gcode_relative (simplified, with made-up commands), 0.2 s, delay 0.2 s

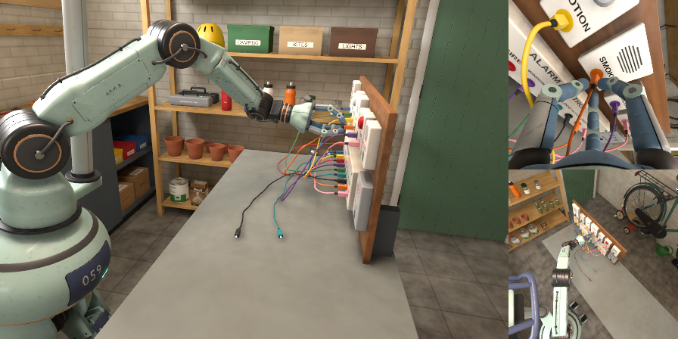R 607 481 232, 99 -2 -16, 7 -86 50, 16, tips 0 -16 147, 14 8 147, -14 8 147. Base. Camera 563 -560 477, -19 91 -36, 98 21 3

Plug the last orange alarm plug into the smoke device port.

G91 G1 X-0.2 Y-0.7 Z-1.0 A0.0 B0.0 C0.0 S0.0
M100 (thumb) 0.0 3.2 0.0
M100 (index) -2.9 -1.6 0.0
M100 (middle) 2.9 -1.5 0.0
